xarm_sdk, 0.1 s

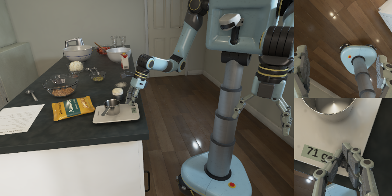R 525 -353 35, 40 -18 -90, -41 -91 0, 0. L 614 241 175, 0 0 -100, 0 -100 0, 104. Camera 1173 289 488, -70 -57 -42, -62 79 -3
right.set_servo_cartesian([525.3, -352.5, 34.6, 179.9, -26.0, -24.5])
right.set_gripper_position(0)
left.set_servo_cartesian([614.3, 241.1, 175.1, -180.0, 0.0, 0.0])
left.set_gripper_position(850)

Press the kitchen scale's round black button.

right.set_servo_cartesian([523.0, -358.1, 56.8, 180.2, -24.9, -24.8])
right.set_gripper_position(327)
left.set_servo_cartesian([614.4, 241.0, 175.2, -180.0, 0.0, 0.0])
